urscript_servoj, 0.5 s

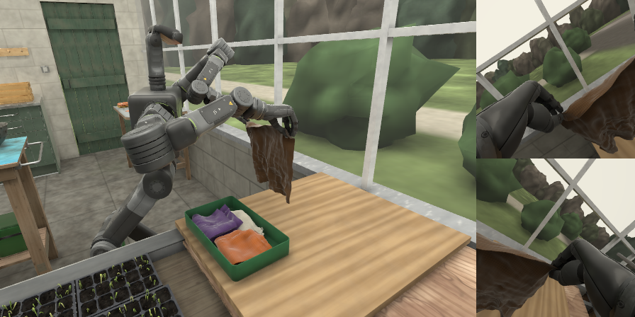R joints 136 87 -118 130 64 -43 41, 456 -289 1116, 46 14 -88, 84 26 48, 0, tips 14 39 125, 21 50 126, 3 49 126, -12 47 122, -28 49 109. L joints 133 -5 -97 123 72 -108 141, 349 -63 1117, 49 1 -87, -84 -26 -48, 0, tips 15 -34 124, 22 -48 125, 4 -46 125, -12 -47 122, -28 -49 109. Torso joints 285. Base. Camera 196 -1177 1379, 9 93 -36, 99 -12 -4
servoj([2.3708, 1.5102, -2.0611, 2.2768, 1.1232, -0.7560, 0.7171]) # right
rq_move(255) # right
set_thumb([0.014, 0.039, 0.125]) # right
set_index([0.021, 0.050, 0.126]) # right
set_middle([0.003, 0.049, 0.126]) # right
set_ring([-0.012, 0.047, 0.122]) # right
set_little([-0.028, 0.049, 0.109]) # right
servoj([2.3134, -0.0941, -1.6890, 2.1498, 1.2584, -1.8806, 2.4662]) # left
rq_move(255) # left
set_thumb([0.015, -0.034, 0.124]) # left
set_index([0.022, -0.048, 0.125]) # left
set_middle([0.004, -0.046, 0.125]) # left
set_ring([-0.012, -0.047, 0.122]) # left
set_little([-0.028, -0.049, 0.109]) # left
set_torso([0.285])
set_base([0.000, 0.000, 0.0000])

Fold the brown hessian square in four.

servoj([2.3324, 1.6010, -2.0683, 2.3181, 1.1574, -0.7461, 0.6185]) # right
set_thumb([0.017, 0.059, 0.118]) # right
set_index([0.020, 0.038, 0.121]) # right
set_middle([0.004, 0.042, 0.123]) # right
set_ring([-0.012, 0.048, 0.122]) # right
set_little([-0.027, 0.050, 0.109]) # right
servoj([2.2690, -0.1727, -1.6947, 2.1580, 1.2910, -1.9164, 2.5768]) # left
set_thumb([0.017, -0.050, 0.118]) # left
set_index([0.020, -0.038, 0.120]) # left
set_middle([0.005, -0.043, 0.123]) # left
set_ring([-0.012, -0.048, 0.122]) # left
set_little([-0.028, -0.050, 0.109]) # left
set_base([0.000, 0.000, 0.0003])
